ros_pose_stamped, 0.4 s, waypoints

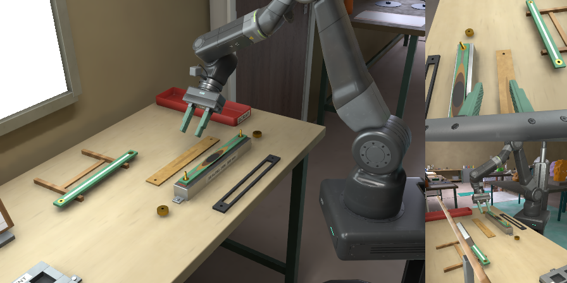R 539 -161 105, 40 59 -70, 83 -56 0, 42. Base. Camera 458 975 705, 2 -87 -49, -100 0 -3
pose: {position: {x: 0.5389, y: -0.1611, z: 0.1051}, orientation: {x: -0.815, y: -0.432, z: -0.342, w: 0.179}}
gripper: {position: 0.0421}
base: {forward: 0.0000, left: 0.0000, turn_left: 0.000}

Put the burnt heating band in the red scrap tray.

pose: {position: {x: 0.4746, y: -0.1148, z: 0.0888}, orientation: {x: -0.825, y: -0.436, z: -0.320, w: 0.166}}
